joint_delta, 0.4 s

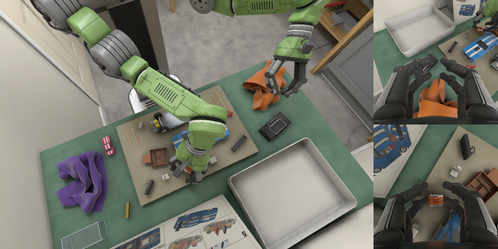R joints -26 37 19 43 16 -118 -150, 647 -36 46, 21 -35 -91, -85 -53 0, 27, tips 18 -22 147, 18 21 147, -18 23 147, -18 -23 147. L joints 37 -19 74 57 82 -112 65, 555 331 150, 61 -43 -67, -57 -82 0, 16, tips 18 16 147, 18 -16 146, -18 -16 146, -18 16 146. Torso joints 738. Base. Camera 709 -37 643, -33 11 -94, 40 91 -3

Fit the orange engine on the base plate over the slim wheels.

R485503582471587344676500t500501501i500500500m500496499r500504499 L500500500500500500500499i500500500m500500500r500500500 B500500500
